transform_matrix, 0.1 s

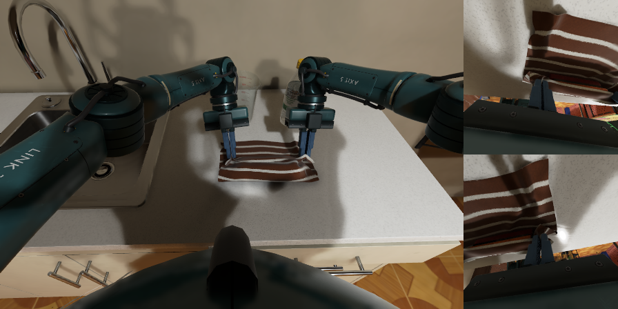R 508 -196 965, -47 1 -88, 0 -100 -1, 5. L 509 2 964, -48 -13 -87, 6 -99 12, 2. Base. Head 0 48. Camera 108 0 1404, 67 0 -74, 0 -100 0
right matrix: 0.880 -0.004 -0.475 0.508 0.000 -1.000 0.008 -0.196 -0.475 -0.007 -0.880 0.965; gripper: 0.005
left matrix: 0.875 0.056 -0.481 0.509 -0.007 -0.992 -0.128 0.002 -0.484 0.116 -0.867 0.964; gripper: 0.002
base: 0.000 0.000 0.000
head: 0.002 0.838

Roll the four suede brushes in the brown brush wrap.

right matrix: 0.880 -0.003 -0.475 0.508 0.000 -1.000 0.008 -0.197 -0.475 -0.007 -0.880 0.965; gripper: 0.012
left matrix: 0.875 0.057 -0.481 0.509 -0.007 -0.992 -0.129 0.003 -0.484 0.116 -0.867 0.964; gripper: 0.012
head: 0.002 0.836
